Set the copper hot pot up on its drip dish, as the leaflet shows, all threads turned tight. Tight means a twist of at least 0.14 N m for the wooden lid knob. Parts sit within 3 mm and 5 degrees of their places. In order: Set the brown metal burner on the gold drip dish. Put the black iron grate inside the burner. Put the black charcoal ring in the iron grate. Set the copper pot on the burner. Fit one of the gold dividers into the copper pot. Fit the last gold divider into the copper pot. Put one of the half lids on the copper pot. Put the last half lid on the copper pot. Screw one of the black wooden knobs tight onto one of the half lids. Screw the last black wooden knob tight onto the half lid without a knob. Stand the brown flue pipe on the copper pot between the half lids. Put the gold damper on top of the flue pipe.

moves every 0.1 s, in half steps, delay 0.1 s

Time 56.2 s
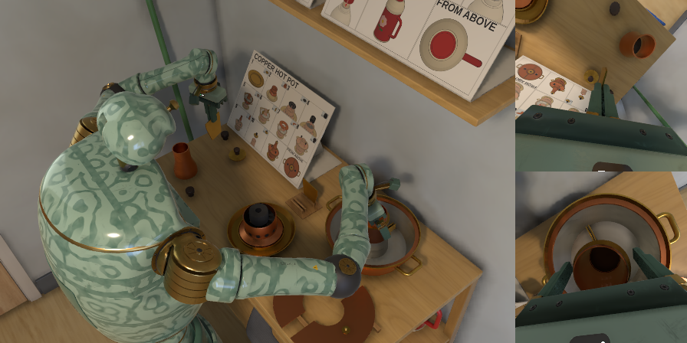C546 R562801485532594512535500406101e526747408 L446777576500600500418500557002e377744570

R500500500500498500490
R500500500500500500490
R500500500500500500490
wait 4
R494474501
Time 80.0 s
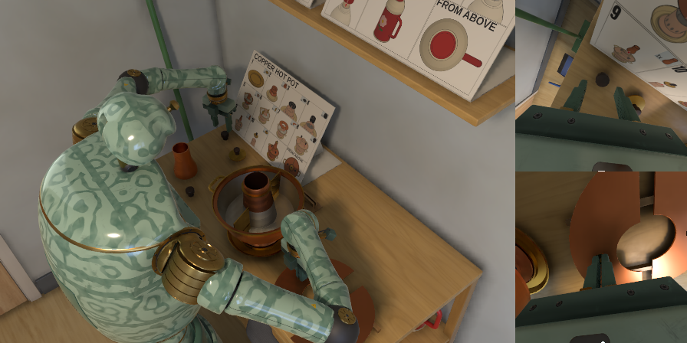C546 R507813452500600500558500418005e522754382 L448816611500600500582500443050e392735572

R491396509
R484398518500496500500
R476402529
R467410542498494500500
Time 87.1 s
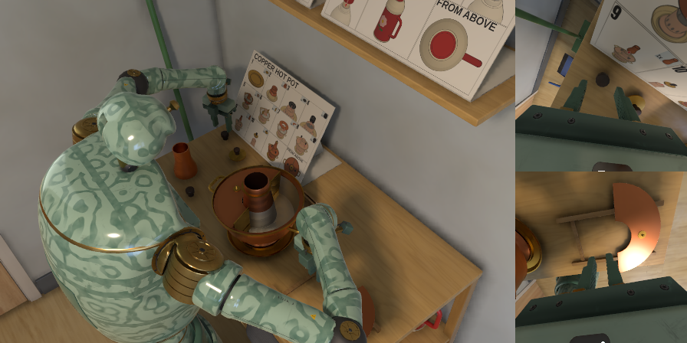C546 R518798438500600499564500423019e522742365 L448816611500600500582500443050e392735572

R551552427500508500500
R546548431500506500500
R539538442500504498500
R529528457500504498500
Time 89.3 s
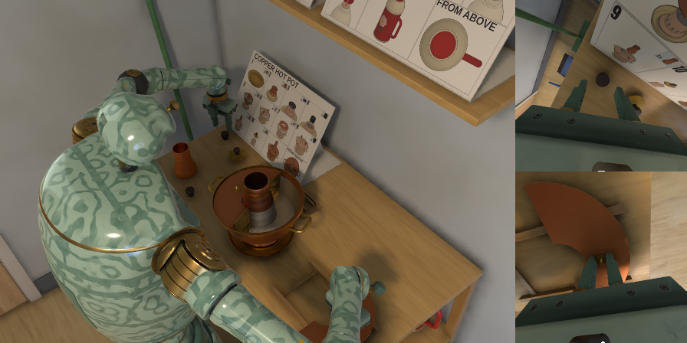C546 R533824416500600500557500418019e513743351 L448816611500600500582500443050e392735572

hold
R500500498
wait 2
R498474504
R495448511
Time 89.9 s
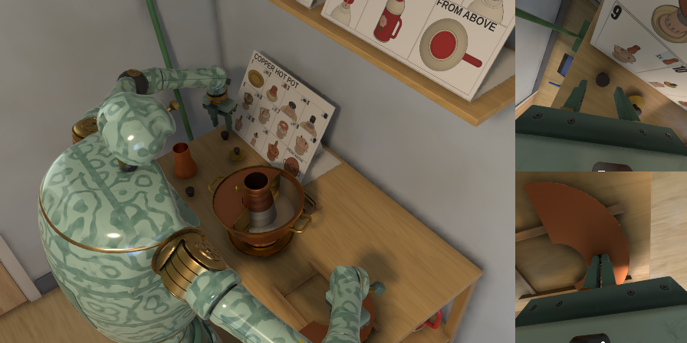C546 R533824416500600500557500418005e513743351 L448816611500600500582500443050e392735572

R486432533500496500500
R476428554500492500500
R470426565500490500500
R468428569500490500500
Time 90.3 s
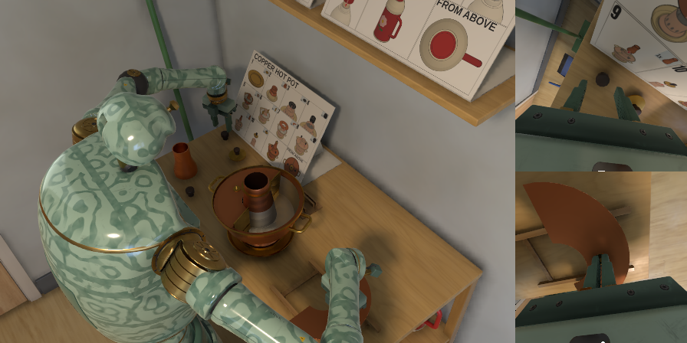C546 R530810423500600500559500420005e515741353 L448815611500600500582500443050e392735572

R468428569500490500500
R468428569500490502500
R468430571500490502500
R467434573500490500500
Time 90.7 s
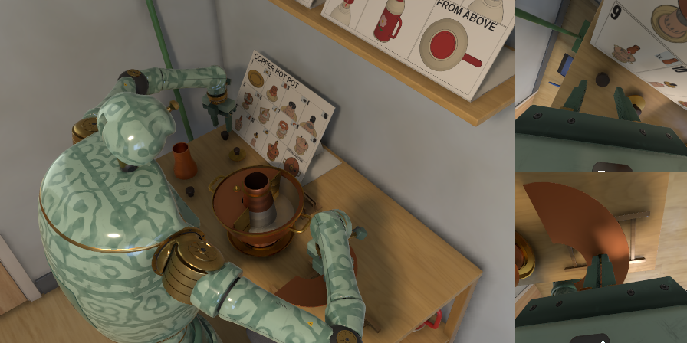C546 R523795438500600500565500424005e522741365 L448816611500600500582500443050e392735572

R465446578500488500500
R462458584500488500500
R460474588500488500500
R457488592502486500500
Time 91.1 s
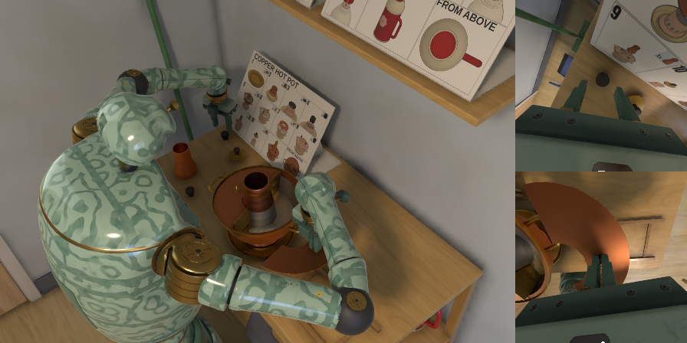C546 R516783455500600499571499430005e529737385 L448816611500600500582500443050e392735572

R457496594502486500500
R457500592502488500500
R462502584502488500500
R467500573502490500500e483512577
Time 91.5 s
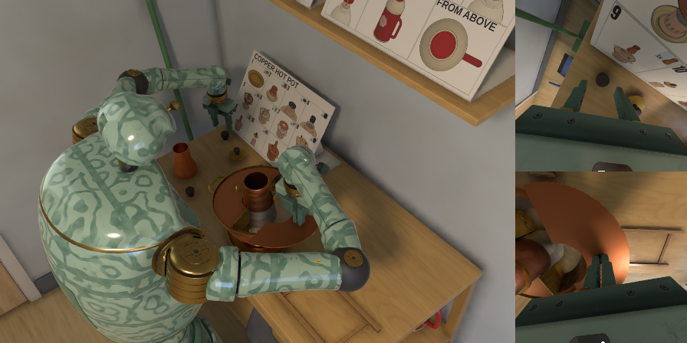C546 R507782475500600499578499438005e529737408 L448816611500600500582500443050e392735572

R476500552502494500500
R484500530502496500500
R492498513
hold
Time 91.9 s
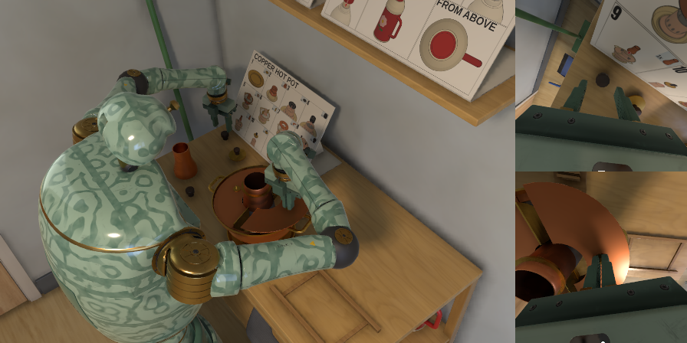C546 R501782487500600499582499442005e526738420 L448816611500600500582500443050e392735573

hold
R500500500
hold
hold
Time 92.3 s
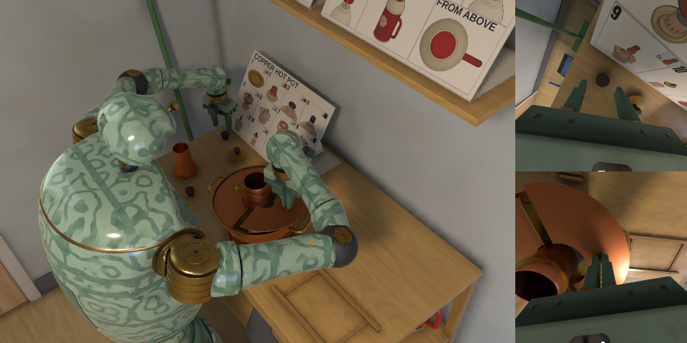C546 R501782488500600500582500442005e526738421 L448816611500600500582500443050e392735573

hold
R491512505500498500500
R480524512
R478520514
R483510510
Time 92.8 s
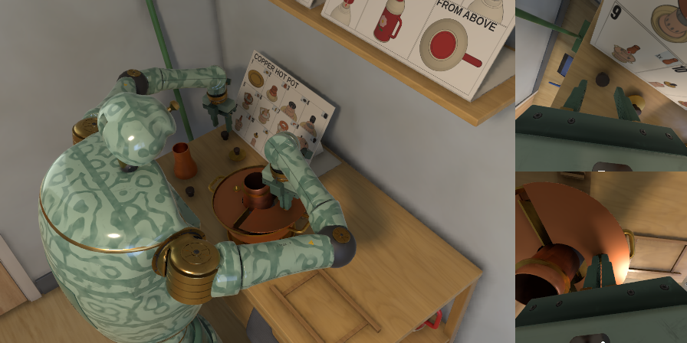C546 R499785489500600499582500443005e525741423 L448816611500600500582500443050e392735573

R487508507500500502500
R489510505
R494514503
R498514502
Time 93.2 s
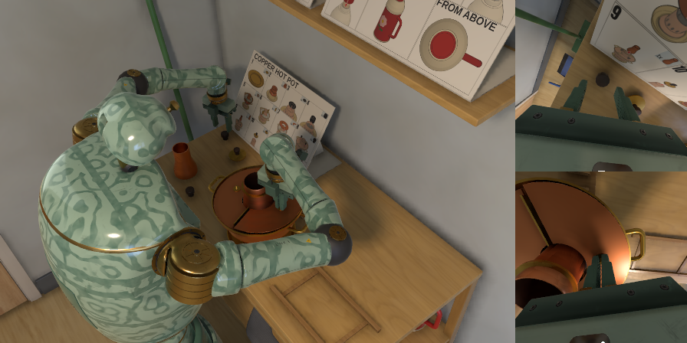C546 R496788491499600499582500443005e523742425 L448816611500600500582500443050e392735573

R500508500
hold
hold
R498502498500500500514 L502516500
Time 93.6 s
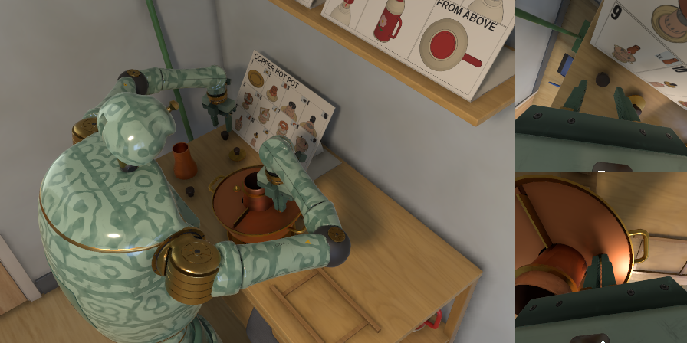C546 R496790492500600499582500443005e523744425 L448816611500600500582500443050e392735573

R498498498 L506532501
R498478498 L504534502
R503458492 L502530500
R516458468 L500524500
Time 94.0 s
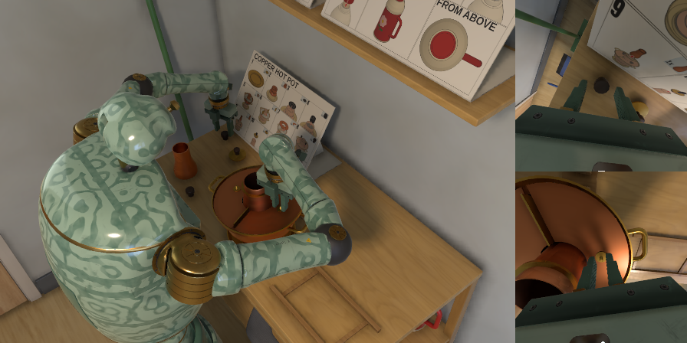C546 R496787491500600499582500443019e523742425 L449822611500600500582500443050e394738572

R529470441 L500518500
R539488424500500500500 L500508498
R542502416e517508409
R542506412e509514402
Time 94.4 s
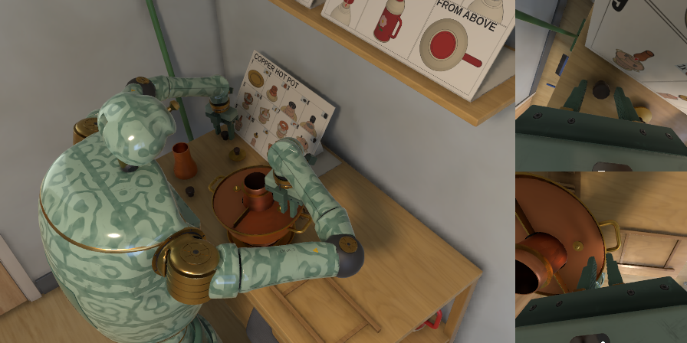C546 R503782478500600500582500443019e528737414 L449825611500600500582500443050e396741571

R544508413
R544508413
R542508414500500498500
R537506424
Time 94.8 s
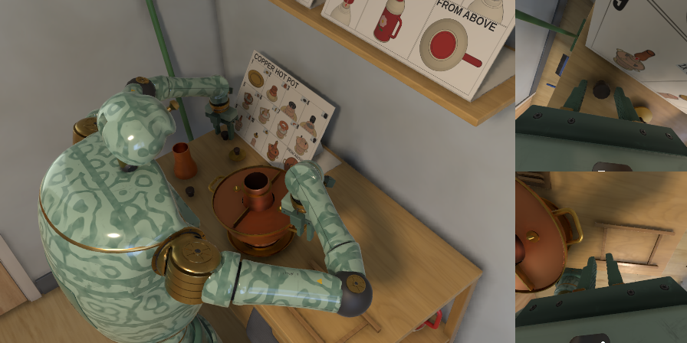C546 R512783459500600500582500443019e529739392 L449825611500600500582500443050e396741571

R529504439
R521502460
R513502477
R505500489
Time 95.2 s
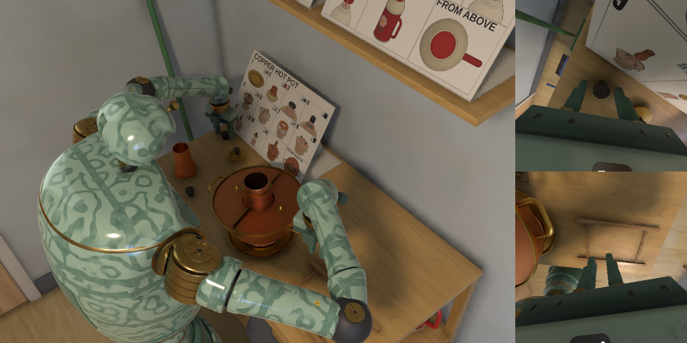C546 R518784448500600501582500443019e527739377 L449825611500600500582500443050e396741571

hold
hold
hold
L500500500500500500460
L500498500500500500460
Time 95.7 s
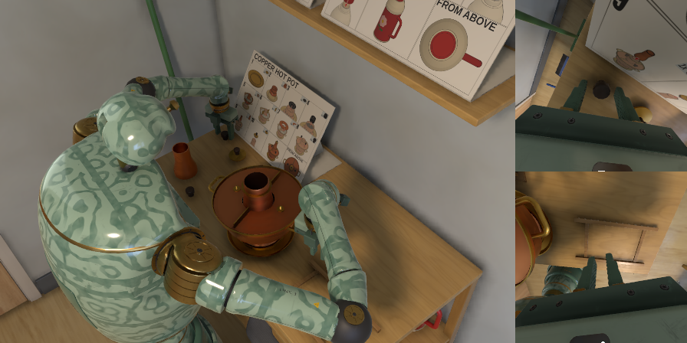C546 R519784447500600500582500443019e526739376 L449825611500600500582500443050e396741571

L500498500500500500468
hold
hold
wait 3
L499474492
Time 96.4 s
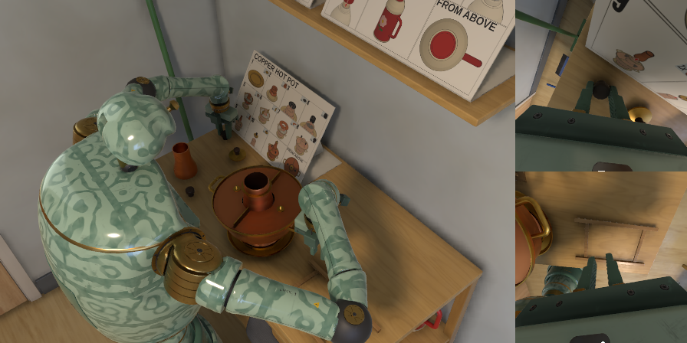C546 R519784447500600500582500443019e526739376 L449825611500600500582500443028e396741570

L502450482
L505440456500494500500e464456514
L510440429498490500500
L512442415498490500500
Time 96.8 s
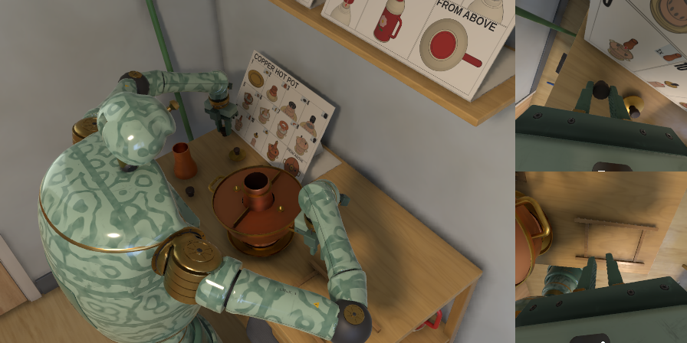C546 R519784447500600500582500443019e526739376 L450817606500600501583500445028e391735573

L513446409498488502500
L513448407498488502500
L513448407498488500500
L513450409498488500500
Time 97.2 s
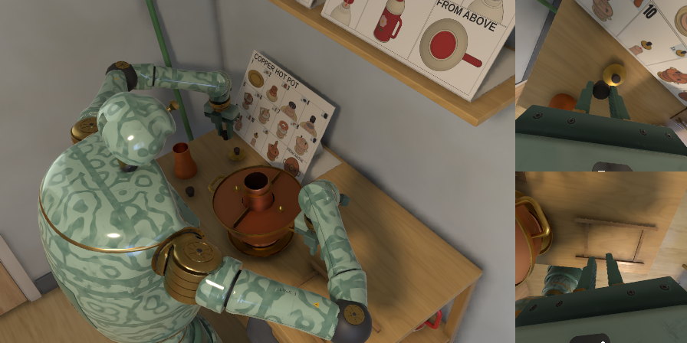C546 R519784447500600500582500443019e526739376 L453805587500600501588500452028e385728574

L513450407498488502500
L513448407498488502500
L513448407498488500500
L513450407498488500500e526468499
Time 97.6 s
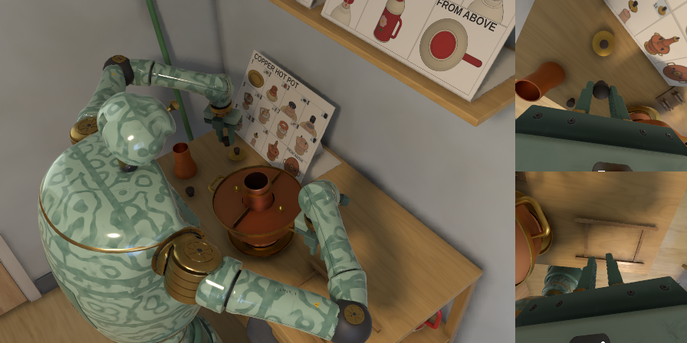C546 R519784447500600500582500443019e526739376 L456794567500600500592500460028e385723574

L515450407500488502500e541464497
L515454405500488502500e545466495
L515458403498488500500e552464490
L514468401498486500500e558468487
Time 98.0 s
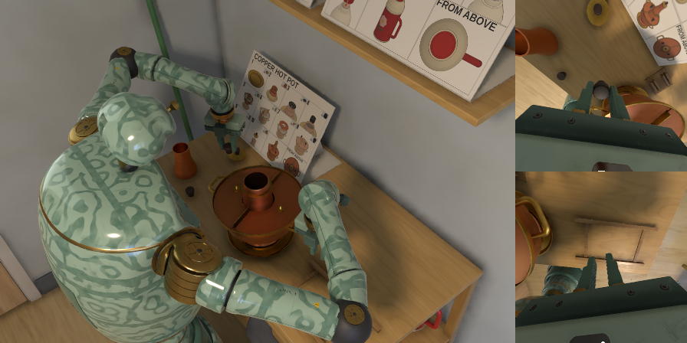C546 R519784447500600500582500443019e526739376 L459783547500600501595500469028e392715574

L514480399498486500500
L515488403498488500500
L514492413498490500500
L507494436498492500500
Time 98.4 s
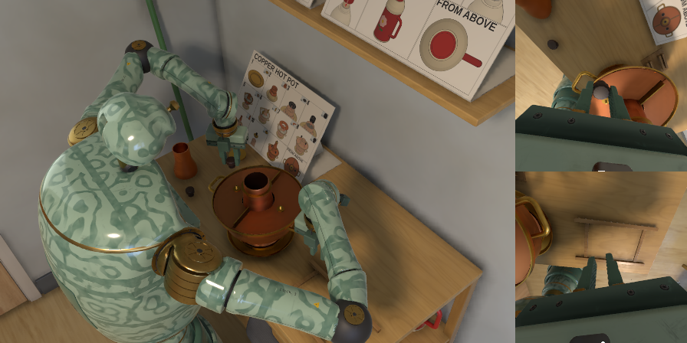C546 R519784447500600500582500443019e526739376 L462778526500600500598500478028e406709570

L505496460500494500500
L502498482
hold
hold
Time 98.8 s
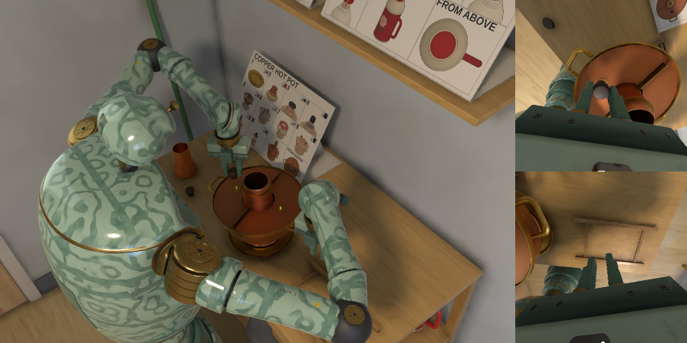C546 R519784447500600500582500443019e526739376 L464778516500600501599500483028e414706567

hold
hold
L503512488498500500500
L506524481
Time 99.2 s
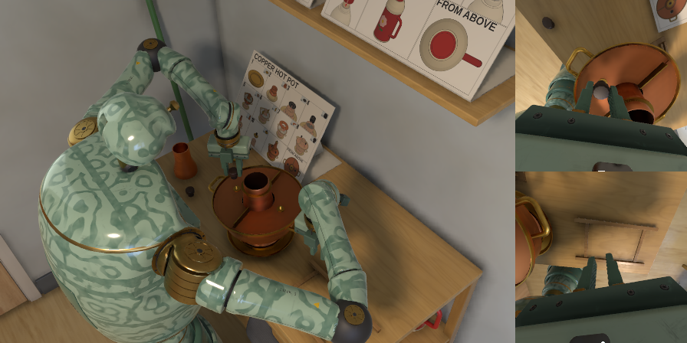C546 R519784447500600500582500443019e526739376 L464778516500600500599500483028e414706567

L506526485
L503520490500500498500
L498518496
L498514500
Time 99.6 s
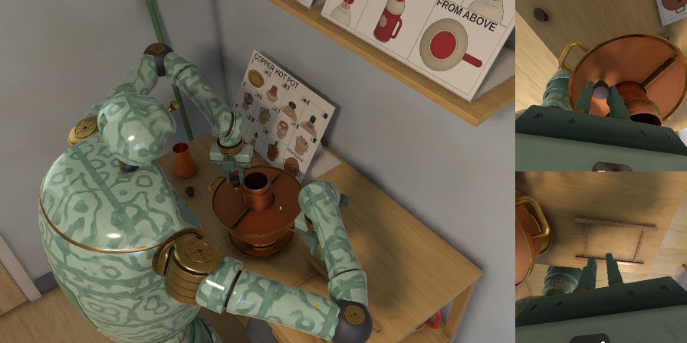C546 R519784447500600500582500443019e526739376 L465783513500600500599500483028e418710566

L500508500
hold
hold
hold
L498504500500500500504
